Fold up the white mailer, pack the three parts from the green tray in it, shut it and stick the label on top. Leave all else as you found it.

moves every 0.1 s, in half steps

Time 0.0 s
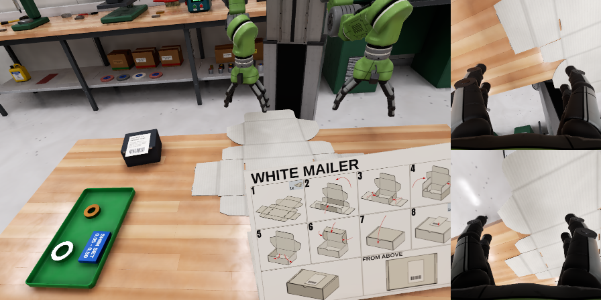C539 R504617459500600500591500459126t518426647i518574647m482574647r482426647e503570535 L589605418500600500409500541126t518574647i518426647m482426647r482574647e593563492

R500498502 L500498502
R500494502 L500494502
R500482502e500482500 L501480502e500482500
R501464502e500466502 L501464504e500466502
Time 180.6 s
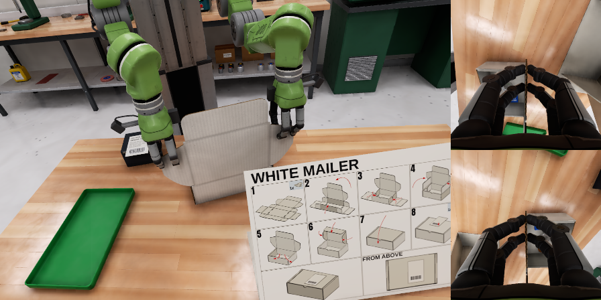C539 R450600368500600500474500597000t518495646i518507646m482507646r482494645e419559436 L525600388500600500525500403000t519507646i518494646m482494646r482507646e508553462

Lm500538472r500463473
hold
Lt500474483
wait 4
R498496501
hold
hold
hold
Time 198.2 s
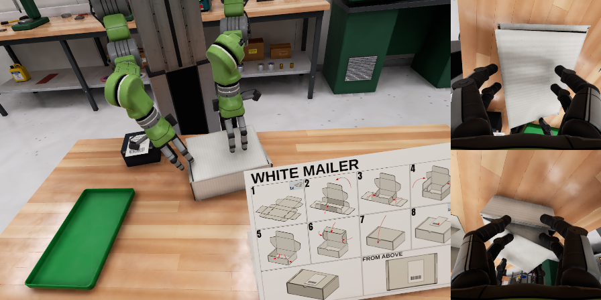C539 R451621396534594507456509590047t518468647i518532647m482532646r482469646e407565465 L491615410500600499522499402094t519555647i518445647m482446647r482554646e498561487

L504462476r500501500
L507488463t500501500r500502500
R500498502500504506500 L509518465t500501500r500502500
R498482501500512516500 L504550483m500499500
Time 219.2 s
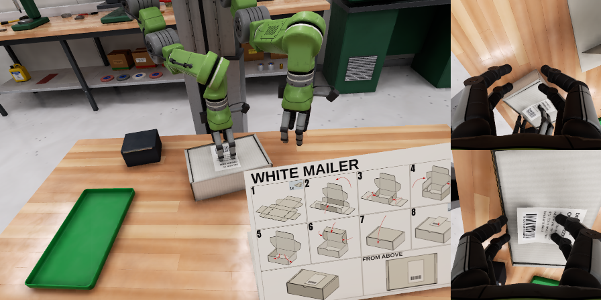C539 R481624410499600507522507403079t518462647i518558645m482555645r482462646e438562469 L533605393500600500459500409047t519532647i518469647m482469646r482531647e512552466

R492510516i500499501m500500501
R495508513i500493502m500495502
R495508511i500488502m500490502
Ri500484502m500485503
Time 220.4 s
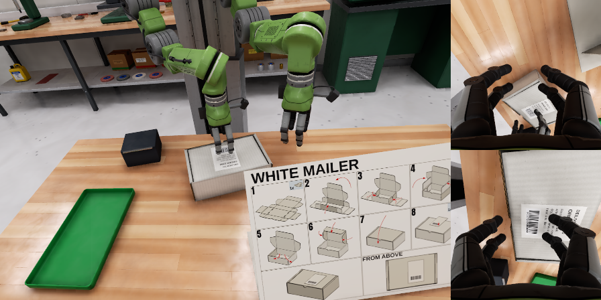C539 R481620410499600507521507403077t518454647i518547647m482539648r482453647e438562470 L533605392500600500459500409047t519532647i518469647m482469646r482531647e512552466

R509498455492500498500i500502500m500509499
R512504445488500497500
R510508453488500497500m500504499
R504514476m500502500
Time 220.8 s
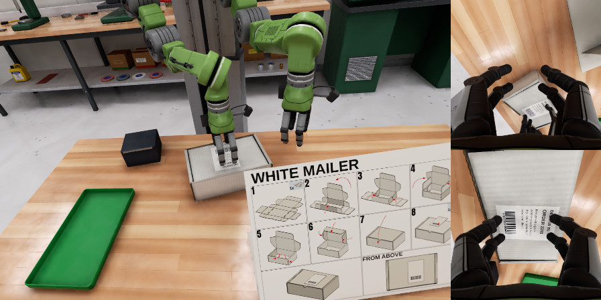C539 R483622400500600501521501402079t518453647i518548647m482547646r482453647e441558464 L533605392500600500459500409047t519532647i518469647m482469646r482531647e512552466

R501516496
R499516504
R497514505
R497514505
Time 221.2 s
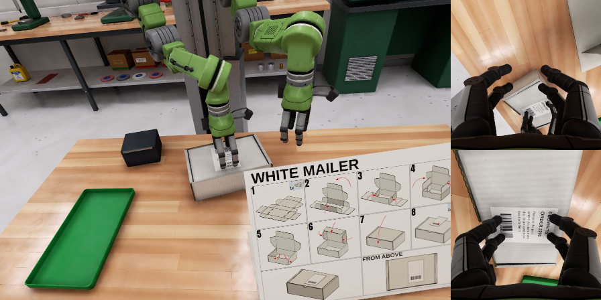C539 R484624399501600499521499402078t518453647i518547647m482547646r482452647e441558464 L533605393500600500459500409047t519532647i518469647m482469646r482531647e512552466

R497506505m500501500
R497492505
R495482511
R493480529
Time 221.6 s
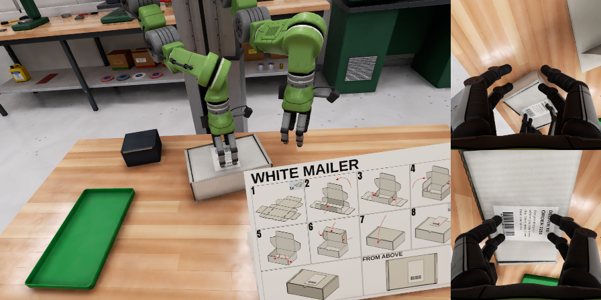C539 R483622400500600500521500402079t518453647i518548647m482548646r482452647e440558465 L533605392500600500459500409047t519532647i518469647m482469646r482531647e512552466

R490494541
R493506529
R497514512
R500520502
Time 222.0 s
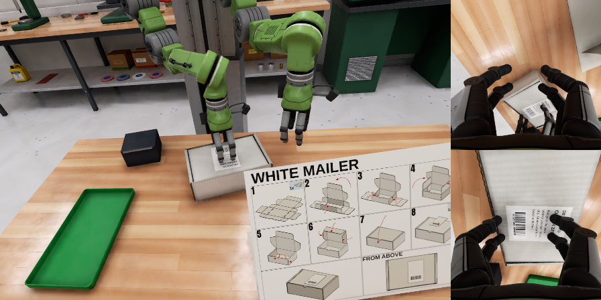C539 R482624405500600500521500402079t518453647i518548647m482548646r482452647e438562469 L533605393500600500459500409047t519532647i518469647m482469646r482531647e512552466

R500518500
hold
R497504503
R497490503
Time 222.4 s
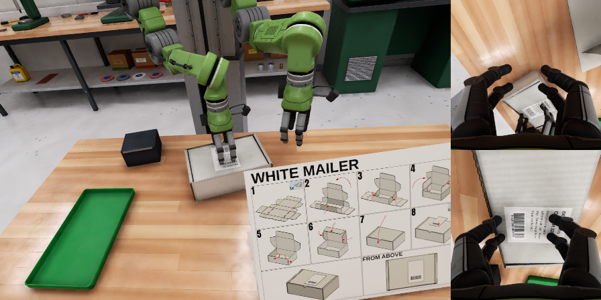C539 R482624405501600499521499402078t518453647i518547647m482547646r482452647e438562469 L533605392500600500459500409047t519532647i518469647m482469646r482531647e512552466

R497480503i500502500m500502501
R500482502m500501500
hold
Rm500499500
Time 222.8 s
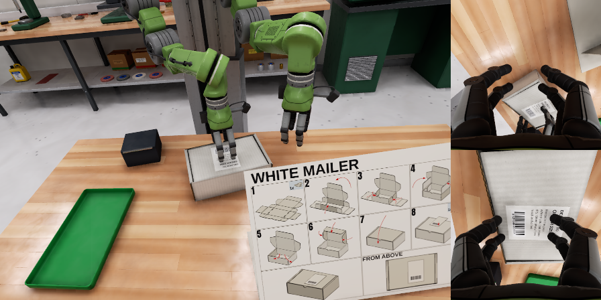C539 R482622405500600500521500402079t518453647i518548647m482548647r482452647e438562469 L533605392500600500459500409047t519532647i518469647m482469646r482531647e512552466

hold
hold
R486464505t500498500i500501500m500502500r500498500
R471430507t500493500i500506500m500507500r500493500
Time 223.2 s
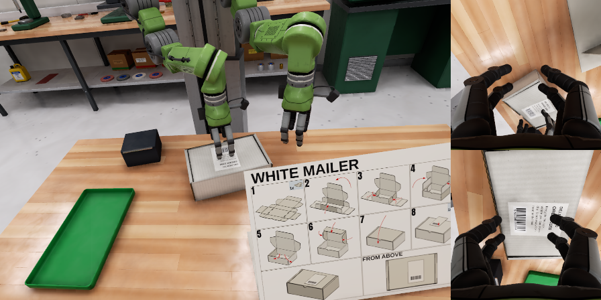C539 R481617405500600500521500402080t518452647i518548646m482548647r482452647e438562469 L533605392500600500459500409047t519532647i518469647m482469646r482531647e512552466

R447428515
R426442523
R411450525
R407452524
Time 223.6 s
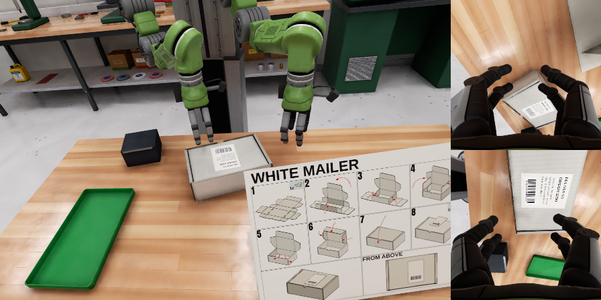C539 R467606409501600500521499402091t518446647i518554647m482554647r482446647e431565474 L533605392500600500459500409047t519532647i518469647m482469646r482531647e512552466

R407456526
R414460524
R444474517
hold
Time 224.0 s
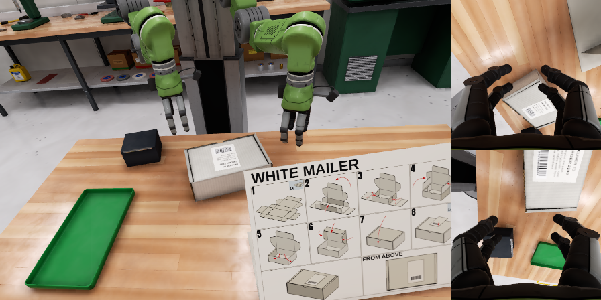C539 R451598413501600500521500402092t518446647i518554647m482554647r482446647e423564479 L533605392500600500459500409047t519532647i518469647m482469646r482531647e512552466

hold
hold
hold
hold
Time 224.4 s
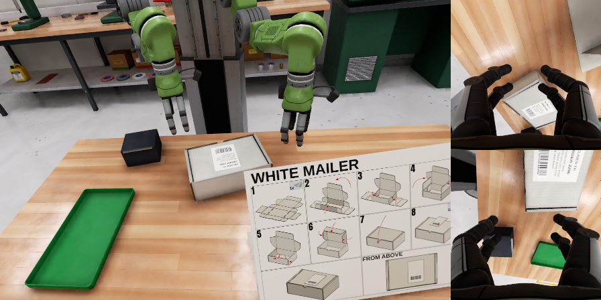C539 R451598413500600500521500402092t518446647i518554647m482554647r482446647e423563479 L533605392500600500459500409047t519532647i518469647m482469646r482531647e512552466

R497498503
hold
hold
hold
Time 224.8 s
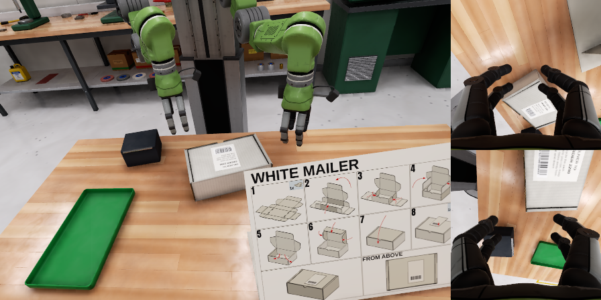C539 R451598413500600500521500402092t518446647i518554647m482554647r482446647e423563479 L533605392500600500459500409047t519532647i518469647m482469646r482531647e512552466

hold
hold
hold
hold
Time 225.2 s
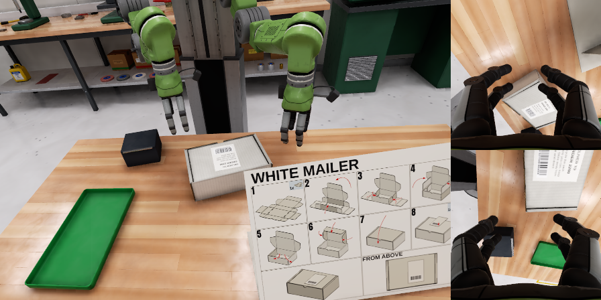C539 R451598413500600500521500402092t518446647i518554647m482554647r482446647e423563479 L533605392500600500459500409047t519532647i518469647m482469646r482531647e512552466

hold
hold
hold
hold
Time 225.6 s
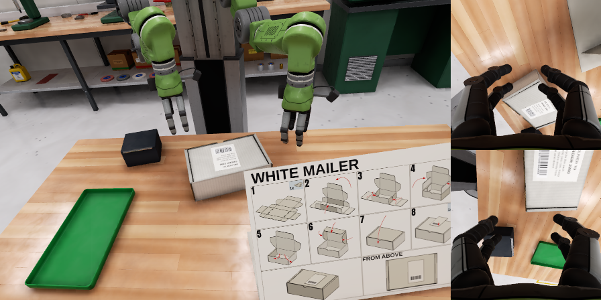C539 R451598413500600500521500402092t518446647i518554647m482554647r482446647e423563479 L533605392500600500459500409047t519532647i518469647m482469646r482531647e512552466

done
